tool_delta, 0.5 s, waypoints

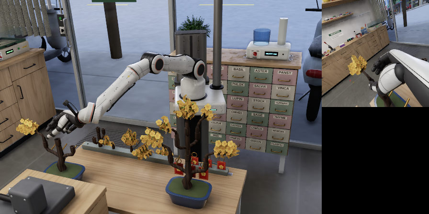R -581 767 1398, -80 58 -18, -21 2 98, 36, tips 21 38 176, 34 95 178, 9 95 178, -14 58 92, -30 55 83. Base. Camera 1033, -2 43 90, 100 6 0

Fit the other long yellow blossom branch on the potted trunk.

R459504419501499499501t500500500i499500500m500500500r500499501l500500501 B500500500
